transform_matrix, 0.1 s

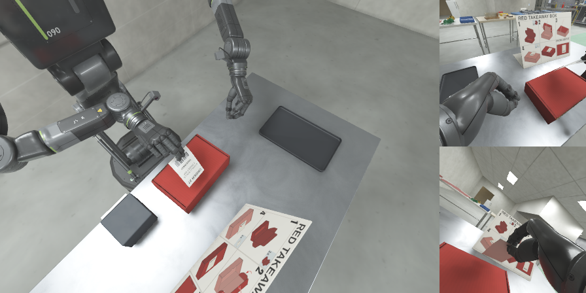R 549 -27 200, 71 2 -70, 70 2 71, 0, tips 15 42 123, 23 52 125, 7 54 125, -10 42 56, -22 42 51. L 541 219 150, -6 -58 -82, -100 9 0, 0, tips 14 -43 123, 24 -49 125, 6 -51 126, -10 -41 60, -22 -40 55. Base. Camera 822 -149 747, -32 36 -87, 74 67 0
right matrix: -0.031 0.704 0.710 0.549 1.000 0.022 0.021 -0.027 0.000 0.710 -0.704 0.200; gripper: 0.000; thumb: 0.015 0.042 0.123; index: 0.023 0.052 0.125; middle: 0.007 0.054 0.125; ring: -0.010 0.042 0.056; little: -0.022 0.042 0.051
left matrix: -0.075 -0.996 -0.056 0.541 -0.813 0.093 -0.575 0.219 0.578 0.002 -0.816 0.150; gripper: 0.000; thumb: 0.014 -0.043 0.123; index: 0.024 -0.049 0.125; middle: 0.006 -0.051 0.126; ring: -0.010 -0.041 0.060; little: -0.022 -0.040 0.055
base: 0.000 0.000 0.000

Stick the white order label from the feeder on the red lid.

right matrix: -0.034 0.697 0.716 0.559 0.999 0.023 0.024 -0.001 0.000 0.716 -0.698 0.195; thumb: 0.016 0.050 0.121; index: 0.022 0.047 0.123; middle: 0.006 0.050 0.123; little: -0.021 0.042 0.051
left matrix: -0.076 -0.996 -0.055 0.541 -0.813 0.093 -0.575 0.219 0.578 0.001 -0.816 0.150; thumb: 0.016 -0.045 0.122; index: 0.023 -0.049 0.125; middle: 0.006 -0.049 0.125; little: -0.021 -0.041 0.055
